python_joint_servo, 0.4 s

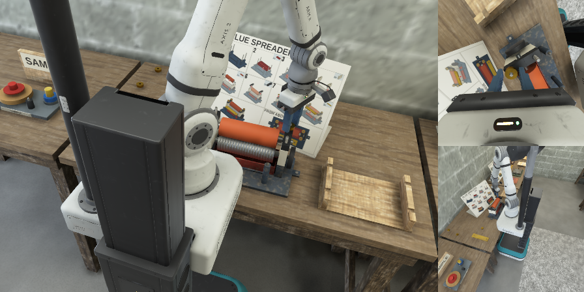R joints 37 15 137 0 29 -101, 337 -210 158, 0 0 -100, -90 44 0, 34. Torso joints 561. Base. Camera -502 -229 794, 72 19 -67, 31 -95 6
arm.servo_j([0.647, 0.258, 2.385, -0.004, 0.502, -1.758])
arm.gripper.move(0.034)
torso.move(0.561)
base.move(0.000, 0.000, 0.000)

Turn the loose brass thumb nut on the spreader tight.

arm.servo_j([0.648, 0.257, 2.386, 0.000, 0.499, -2.591])
arm.gripper.move(0.016)
base.move(0.000, 0.000, 0.001)
